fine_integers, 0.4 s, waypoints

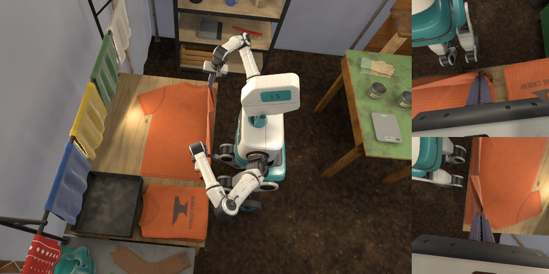R 331 -263 1013, 14 1 -99, 99 1 14, 2. L 305 218 893, -21 0 -98, -1 100 0, 3. Base. Camera 332 747 2304, -1 -46 -89, -99 -9 6
33107,-26277,101325,21364,21657,1566,236,30469,21841,89288,142,-29336,31,323,0,0,0

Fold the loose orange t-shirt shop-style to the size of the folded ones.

31584,-26227,101317,21387,21670,1538,220,28837,21868,89265,142,-29308,37,0,1553,2,2
